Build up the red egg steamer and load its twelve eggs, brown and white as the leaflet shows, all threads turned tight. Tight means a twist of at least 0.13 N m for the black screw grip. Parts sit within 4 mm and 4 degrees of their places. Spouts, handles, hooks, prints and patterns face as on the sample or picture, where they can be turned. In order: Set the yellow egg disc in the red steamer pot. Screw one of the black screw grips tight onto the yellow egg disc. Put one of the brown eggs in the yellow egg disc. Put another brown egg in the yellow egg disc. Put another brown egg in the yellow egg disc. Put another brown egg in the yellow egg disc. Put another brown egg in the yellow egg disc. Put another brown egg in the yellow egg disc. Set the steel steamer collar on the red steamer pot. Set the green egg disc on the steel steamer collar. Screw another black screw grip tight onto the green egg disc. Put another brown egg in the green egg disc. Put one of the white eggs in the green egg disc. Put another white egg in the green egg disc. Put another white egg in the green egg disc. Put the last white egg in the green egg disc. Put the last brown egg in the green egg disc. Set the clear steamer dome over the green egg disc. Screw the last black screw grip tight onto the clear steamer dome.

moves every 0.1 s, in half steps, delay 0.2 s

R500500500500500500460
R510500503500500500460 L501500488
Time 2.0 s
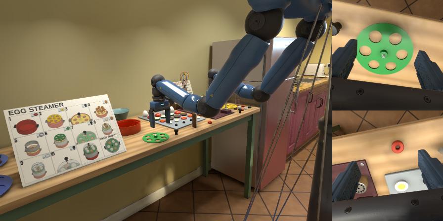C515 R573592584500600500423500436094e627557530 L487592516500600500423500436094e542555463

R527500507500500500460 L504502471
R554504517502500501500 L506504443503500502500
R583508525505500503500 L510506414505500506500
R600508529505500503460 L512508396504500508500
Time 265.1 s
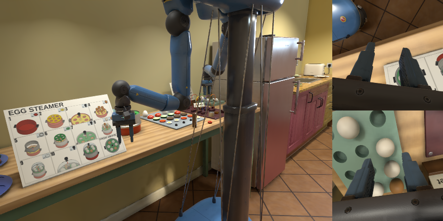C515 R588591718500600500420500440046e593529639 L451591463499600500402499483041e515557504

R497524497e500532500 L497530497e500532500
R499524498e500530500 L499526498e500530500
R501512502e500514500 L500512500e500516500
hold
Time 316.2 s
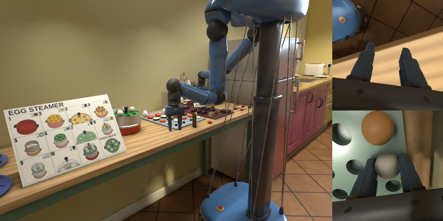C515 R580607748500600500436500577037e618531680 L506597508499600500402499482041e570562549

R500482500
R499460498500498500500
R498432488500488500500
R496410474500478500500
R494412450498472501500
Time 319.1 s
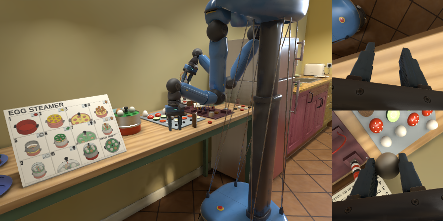C515 R528553641460592501417464457036e610552628 L506597508499600500402499482041e570562549

R425526461497478466500
R433522465497480469500
R442520468498482476500
R446520470499484480500
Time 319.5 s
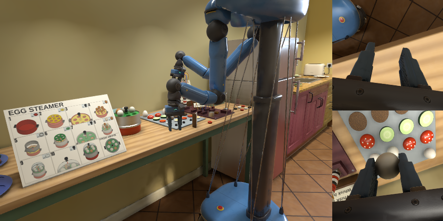C515 R512560632480598494420480444036e590539626 L506597508499600500402499482041e570562549

R451516473500486484500
R461512478499488493500
R473510486499492498500
hold
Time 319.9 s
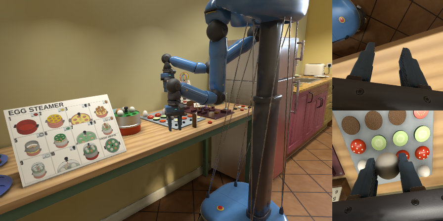C515 R498565624502600492426496432036e575522624 L506597508499600500402499482041e570562549

hold
R501498502
hold
R500500500 B500501500
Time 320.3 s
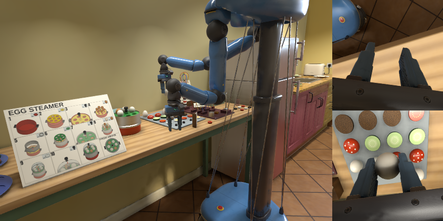C515 R495566622503600491429496430036e572517623 L506597508499600500402499482041e570562549

B499504500
B498510499
B497515499
B496520499
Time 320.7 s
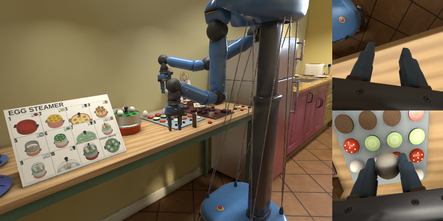C515 R494566622503600491429496430036e572517623 L506596507499600500402499482041e570562549

B494524500
B493528499
B493532499
B493535498
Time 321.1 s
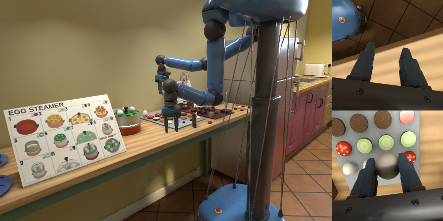C515 R489566615503600491429496430036e567517616 L500596501499600500402499482041e565562542

B492538498
B491540498
B491542499
B491544499
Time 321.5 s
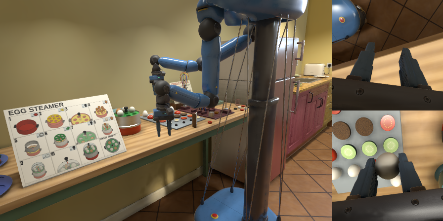C515 R481566605503600491428496430036e557517604 L492596490499600500402499482041e555562530

B490545498
B490545498
B490545498
B491544498
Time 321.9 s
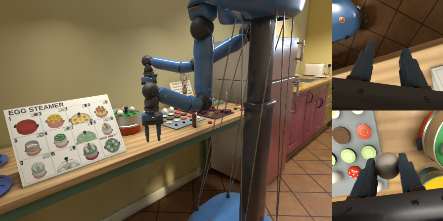C515 R468566588503600491428496431036e545517588 L478597473499600500401499483041e543562514

B491543498
B491541499
B491539499
B492535499
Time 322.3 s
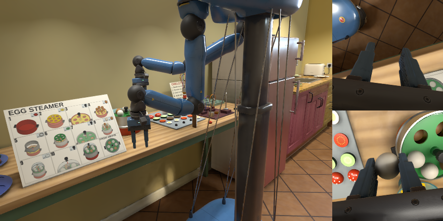C515 R456566572503600491427496431036e533517572 L465597458499600500401499484041e530562498

B493532499
B494529499
B495525498
B496520499
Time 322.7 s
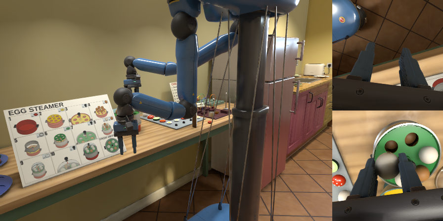C515 R446566559503600491427496431036e523517559 L455597445499600500401499484041e520562485

B497515500
B498511500
B498506499
hold
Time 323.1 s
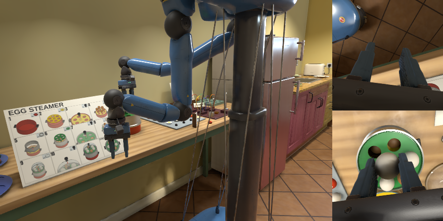C515 R440566553503600491427496432036e517517552 L449597438499600500401499484041e514562478

hold
hold
hold
hold
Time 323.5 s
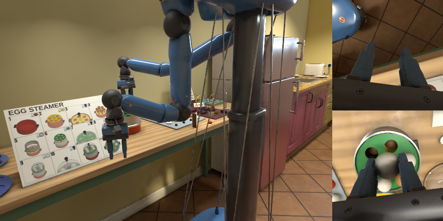C515 R439566551503600491427496432036e517517550 L448597436499600500401499484041e513562476

hold
hold
hold
hold
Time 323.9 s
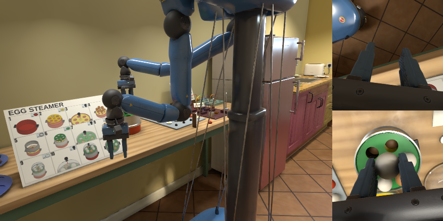C515 R439566551503600491427496432036e517517550 L448597437499600500401499484041e513562477

R496504493
R491514484
R491526484
R495538491
